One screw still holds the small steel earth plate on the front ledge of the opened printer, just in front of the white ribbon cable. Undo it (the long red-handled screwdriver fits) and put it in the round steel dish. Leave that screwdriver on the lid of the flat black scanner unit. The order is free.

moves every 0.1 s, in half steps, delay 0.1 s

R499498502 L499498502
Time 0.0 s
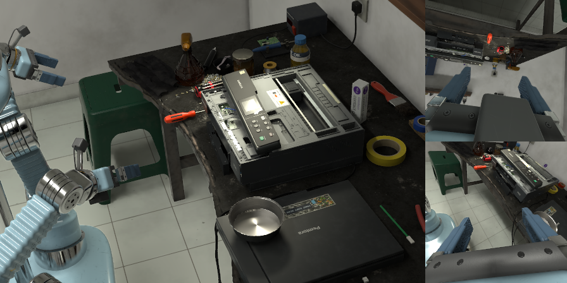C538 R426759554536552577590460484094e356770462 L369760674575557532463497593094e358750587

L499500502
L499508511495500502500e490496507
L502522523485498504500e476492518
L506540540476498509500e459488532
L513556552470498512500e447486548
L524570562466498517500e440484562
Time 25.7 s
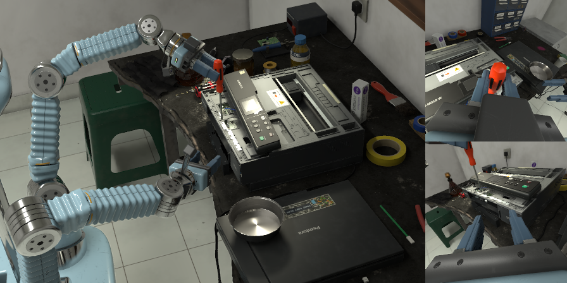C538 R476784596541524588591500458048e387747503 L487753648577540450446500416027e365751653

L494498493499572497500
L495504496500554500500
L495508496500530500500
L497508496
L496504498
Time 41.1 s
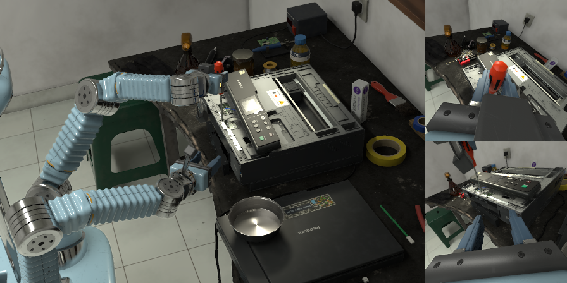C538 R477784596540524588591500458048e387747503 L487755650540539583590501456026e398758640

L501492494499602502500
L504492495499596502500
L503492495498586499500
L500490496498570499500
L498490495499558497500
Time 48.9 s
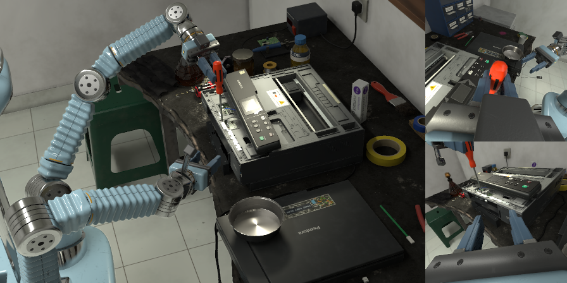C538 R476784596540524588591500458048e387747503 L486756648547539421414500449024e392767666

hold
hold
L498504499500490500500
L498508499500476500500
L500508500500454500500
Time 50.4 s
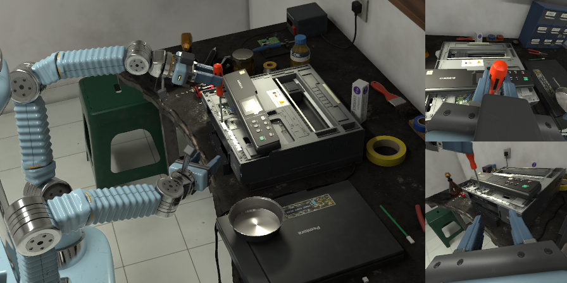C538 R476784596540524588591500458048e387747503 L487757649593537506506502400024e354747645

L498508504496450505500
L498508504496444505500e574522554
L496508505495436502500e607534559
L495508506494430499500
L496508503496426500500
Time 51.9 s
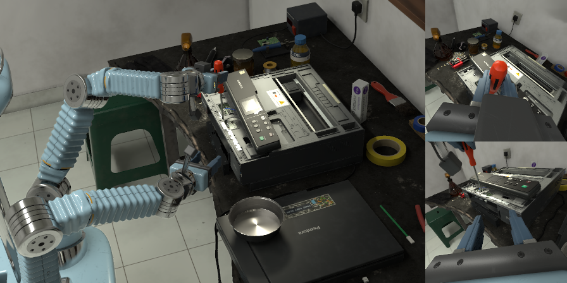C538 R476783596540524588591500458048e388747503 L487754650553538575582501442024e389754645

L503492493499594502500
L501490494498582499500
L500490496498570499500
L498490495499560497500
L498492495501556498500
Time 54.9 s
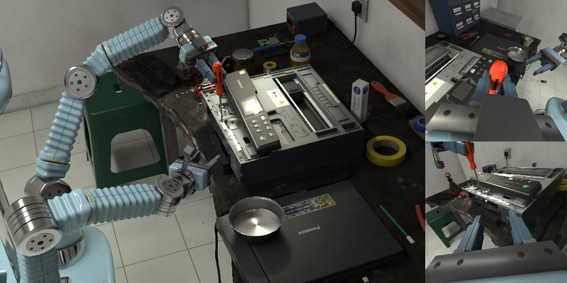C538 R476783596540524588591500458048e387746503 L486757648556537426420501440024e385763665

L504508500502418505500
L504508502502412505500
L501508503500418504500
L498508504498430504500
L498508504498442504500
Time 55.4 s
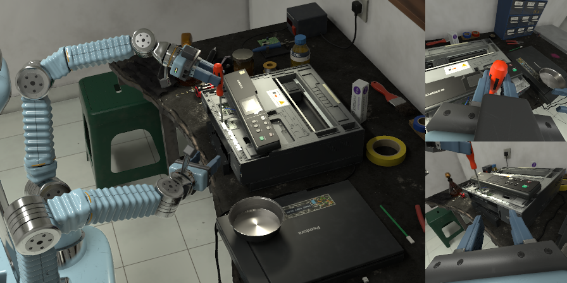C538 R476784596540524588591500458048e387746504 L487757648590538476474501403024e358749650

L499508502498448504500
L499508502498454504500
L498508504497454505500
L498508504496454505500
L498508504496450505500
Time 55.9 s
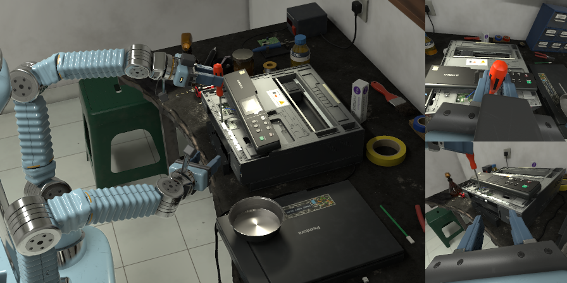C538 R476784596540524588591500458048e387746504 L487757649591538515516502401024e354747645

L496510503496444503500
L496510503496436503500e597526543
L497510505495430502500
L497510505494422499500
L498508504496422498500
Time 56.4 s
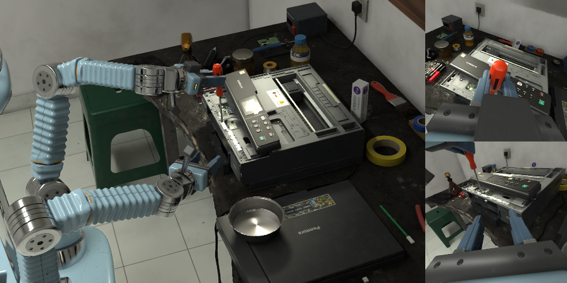C538 R476784596541524588591500458048e387746503 L486757650572538558562501422024e371752652

L497508501498428499500
L498510504498442499500
L498506504498458499500e565520446
L500494504498476499500
L500482504498496499500e501494474
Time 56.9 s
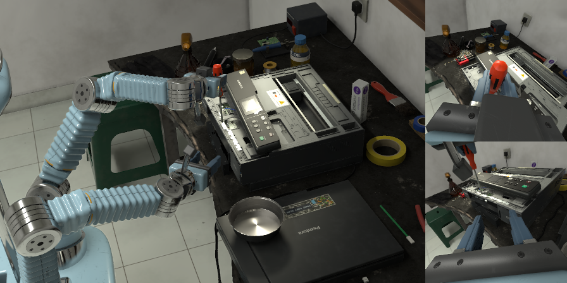C538 R476784596541524588591500458048e387747503 L486757650536538585592501461024e399759642

L501478503498536499500e435470527
L499482497498574499500
L499488497498594499500
L502492496497600501500
L503492493499594502500
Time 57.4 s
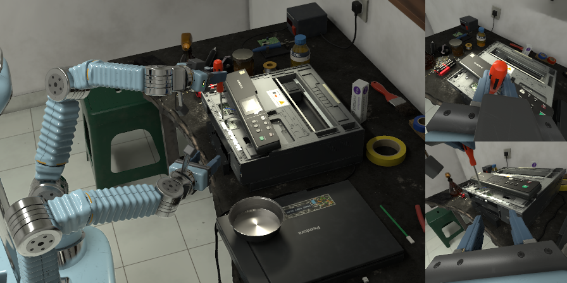C538 R476783596540524588591500458048e387747503 L487754650570539560564501424024e380752648

L501492494498582499500
L500492496498570499500
L499490497499560497500
L498492495501554498500
L497496496501552498500
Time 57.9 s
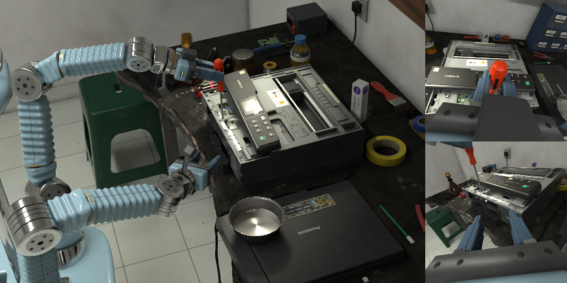C538 R476784596540524588591500458048e387747503 L488754649592540507507500400024e356748647

L497496496500554500500
L497498496498562499500
L496500494498582499500
L494502495499598497500
L494502495499594497500
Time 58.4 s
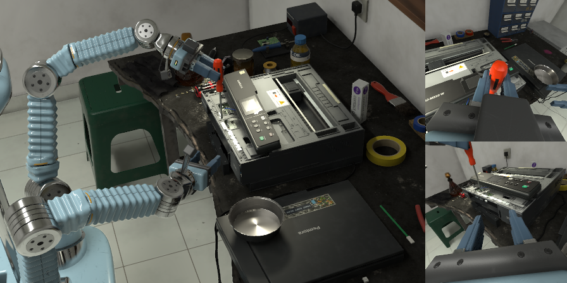C538 R476783596541524588591500458048e387747503 L487754649581540456453500412024e362750653

L494500495499580497500
L493500492498564499500
L495506497500540500500
L497510496
hold
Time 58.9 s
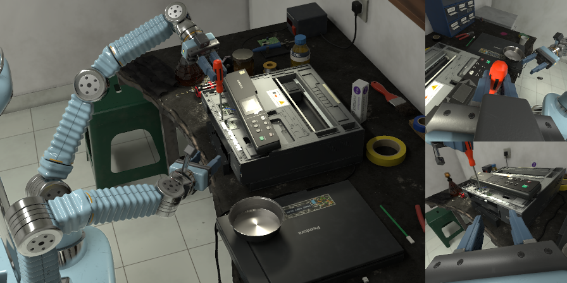C538 R477784596541524588591500458048e387747503 L486755648547538421414500449024e391766665

L497500496
L498498499
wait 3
L497498496
L495500496
L495502496
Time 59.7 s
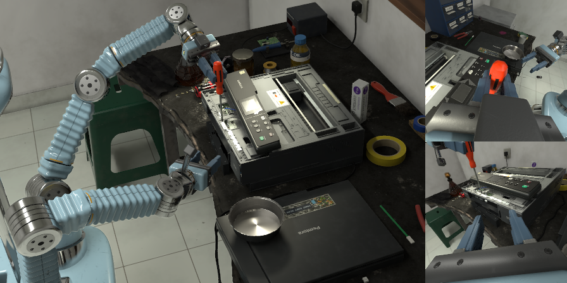C538 R476784596541524588591500458048e387747503 L486756648547539421414500449024e392767666

L496504498
hold
hold
hold
L500504500499490502500
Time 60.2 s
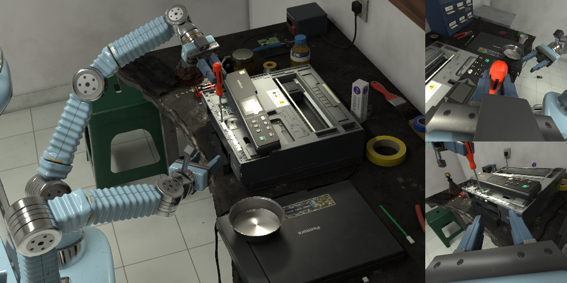C538 R476784596540524588591500458048e387747503 L486757648547539421414501449024e390766666

L499508502499476502500
L500508500499454502500
L503508499501434503500
L505508498502418505500
L504508500502410505500
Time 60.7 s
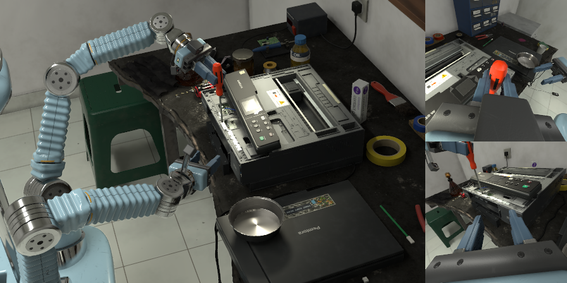C538 R476784596540524588591500458048e387746503 L486757648572537441436501423024e373756661

L501508503500416504500
L498508504498428504500
L498508504498442504500
L498508504498450504500
L498508504497454505500
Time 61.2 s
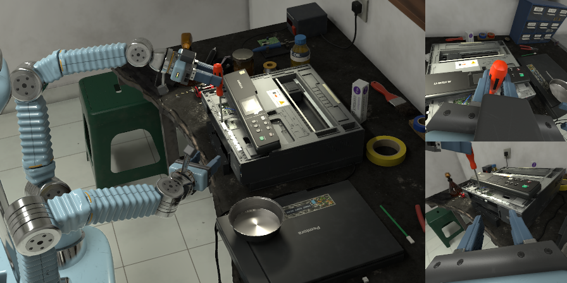C538 R476784596540524588591500458048e387746504 L487757649593537494493501400024e354748647

L499508502497454505500
L499508502497454505500
L498508504496452503500
L497508505496444503500
L496508505496436503500e600528547
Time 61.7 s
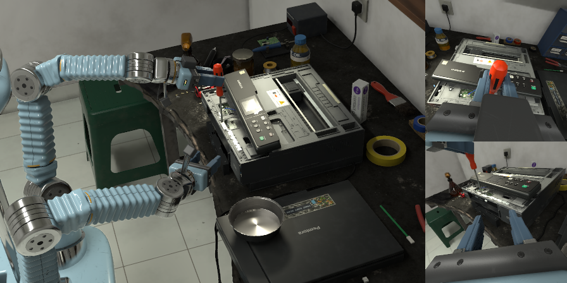C538 R476784596541524588591500458048e387747503 L487757649588538530532502405024e357748647

L496508505495428502500
L496508505494422499500
L496508503496424498500
L497508501498428499500
L499508502498442499500
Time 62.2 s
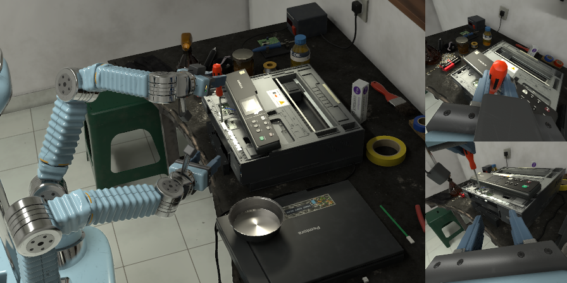C538 R476784596541524588591500458048e387747503 L486757650555538575580500441024e386756650

L499506502498458499500e567520445
L500494504498476499500e531506457
L500480504497496501500
L503476504498536499500
L501482498499574497500
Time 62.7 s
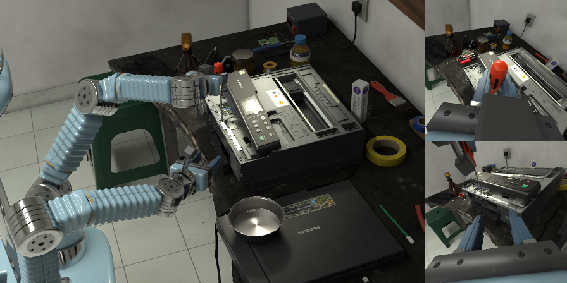C538 R477784596541524588591500458048e387747503 L486755650536539584592501460024e401759639

L499490497498596499500
L501492494499600502500
L502492492499592502500
L501492494498582499500
L501490494498570499500
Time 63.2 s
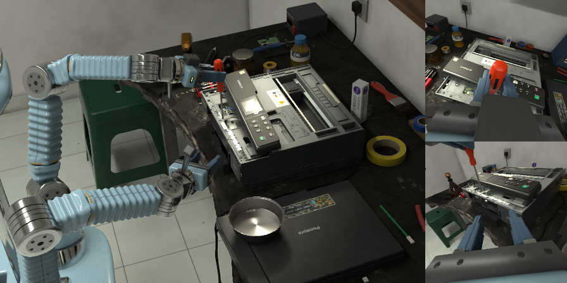C538 R476783596540524588591500458048e387747503 L487754650584540536539501408024e365750650

L499490497499560497500
L498492495499554497500
L497494496499554497500
L497496496501554498500
L495500496500562500500
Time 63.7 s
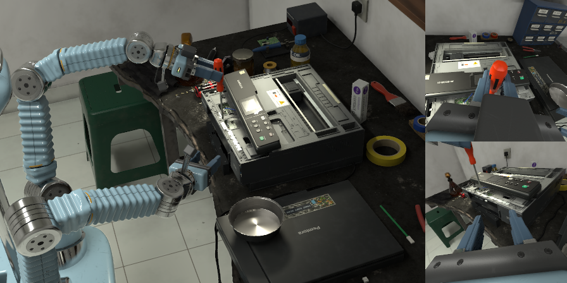C538 R476784596540524588591500458048e387747503 L487754649591540490489500401024e356748647

L494502495500582500500
L494502495499600497500
L494500495497594496500
L494500495499580497500
L494500495500564500500
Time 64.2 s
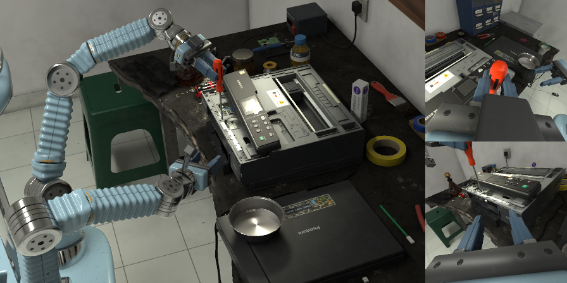C538 R476784596541524588591500458048e387747503 L486754648564539433428500431024e374757661

L495506496500540500500
L497508496
L495502496
hold
hold
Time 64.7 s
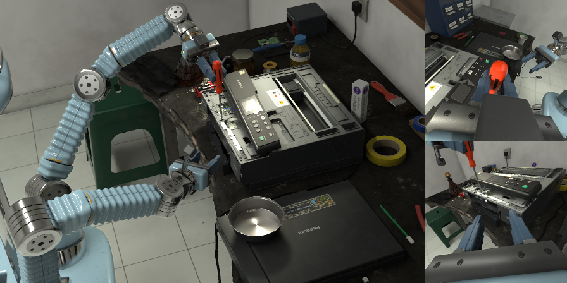C538 R476784596541524588591500458048e387747503 L486755648547539420414500449024e392767667

hold
L498498499
L498500499
L497502501
L498504499
L498506499
hold
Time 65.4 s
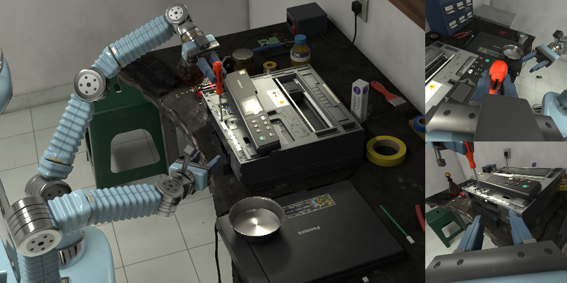C538 R476784596540524588591500458048e387747503 L486757648547539420414500449024e391767667

hold
hold
L498504499500490500500
L500508500500476500500
L501508498502454501500
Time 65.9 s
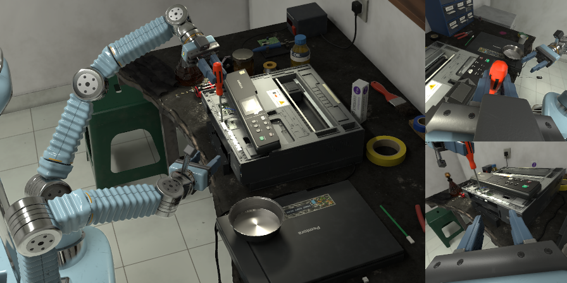C538 R476784596540524588591500458048e388747503 L486757648548538421415500448024e389766667

L503508499502436505500
L504508500502418505500
L504508502502410505500
L501508503502414505500
L498508504500426504500
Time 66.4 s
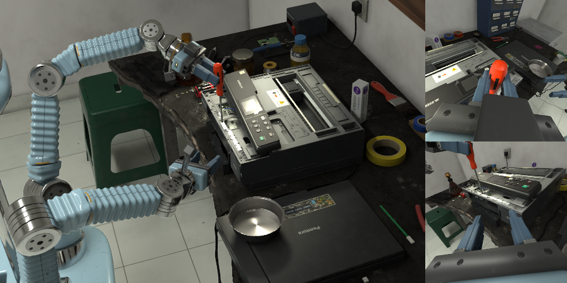C538 R476784596540524588591500458048e387747503 L487757648583538459456501410024e362751653

L498508504498438504500
L498508504498448504500
L498508504498452504500
L498508504496454505500
L498508504496454505500
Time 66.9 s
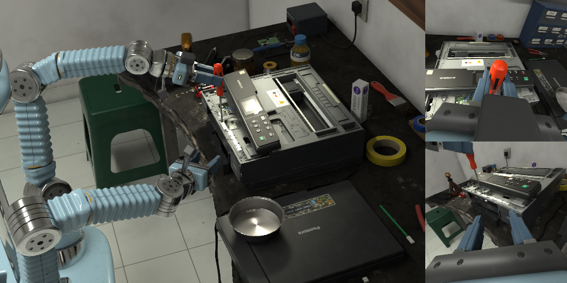C538 R476784596540524588591500458048e388747503 L487757649592538506506501400024e354747645

L498510504496452505500
L497510505496446503500
L496510505495436502500
L496510505495428502500
L496510503496426500500
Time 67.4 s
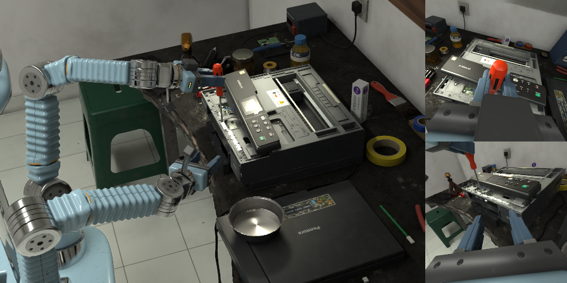C538 R476784596541524588591500458048e387747503 L486757649581538545548502412024e366750651

L498510504496426500500
L498510504498430499500
L498510504498442499500
L498506504498456499500
L500494504497474501500e535510459
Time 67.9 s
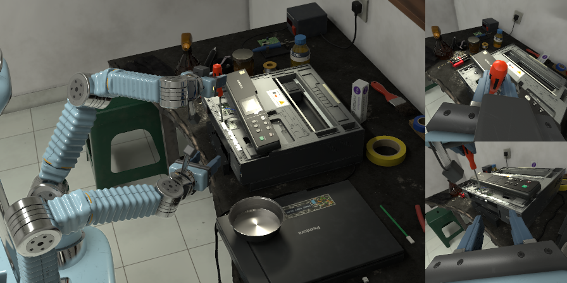C538 R476784596541524588591500458048e388747503 L485757650543538582588501453024e397759644

L502482505497496501500
L501478503498536499500
L498482499499574497500
L499488497498596499500
L503492495497600501500
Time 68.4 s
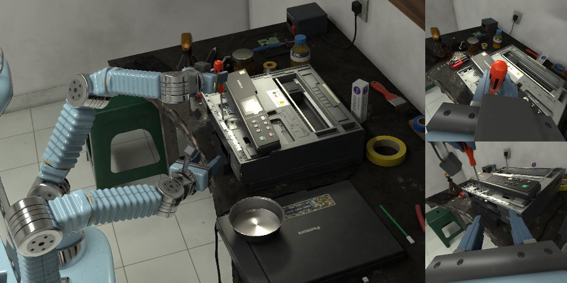C538 R476784596540524588591500458048e388747503 L487755651553538576582501442024e390756646

L503494493499594502500
L501492494500584500500
L500490496498570499500
L500490496499560497500
L498492495499554497500
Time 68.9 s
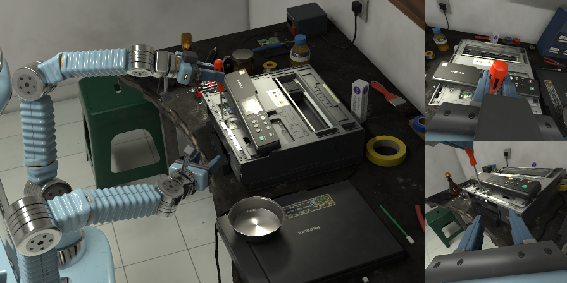C538 R476783596540524588591500458048e388746503 L487754650589540519521501402024e357748647

L497494496499552497500
L496496498498554499500
L497500496500564500500
L494500495500584500500
L494502495499598497500
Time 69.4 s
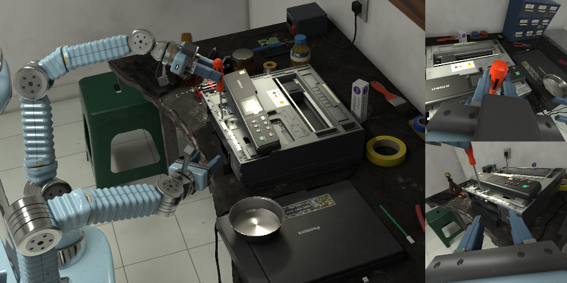C538 R476784596540524588591500458048e388746503 L487754649588540475473500404024e359749650

L493500497497592496500
L494500495499580497500
L494500495500562500500
L495508496500536500500
L497508496
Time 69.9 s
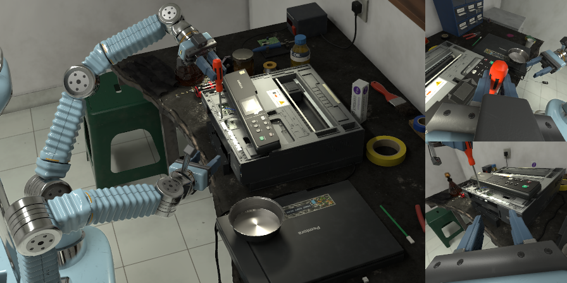C538 R476784596541524588591500458048e388746503 L486754648552539424417500444024e388765666

L495502497
L498500499
hold
hold
L499498497500502500500
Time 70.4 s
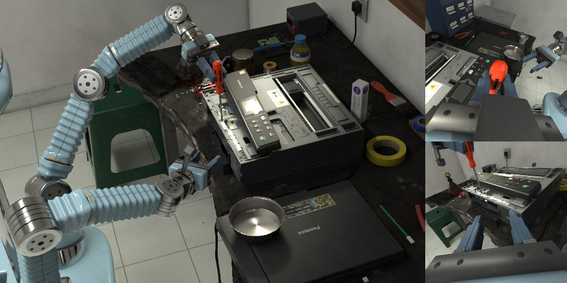C538 R476784596541524588591500458048e388746503 L486756648547539421414500449024e391767667

L499500497
L499504497
L497504496
hold
hold
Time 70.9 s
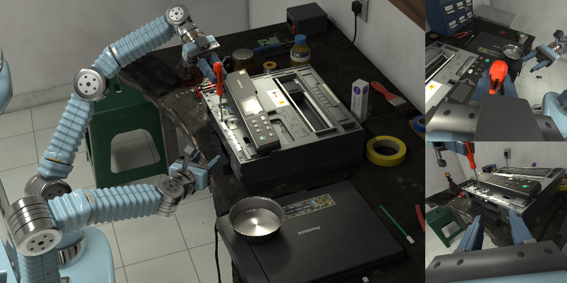C538 R476784596540524588591500458048e388746503 L486757648547539420414500450024e391767667

L498500499
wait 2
L498504499500488500500
L500508500500476500500
L500508500501454503500
L504508500502436505500
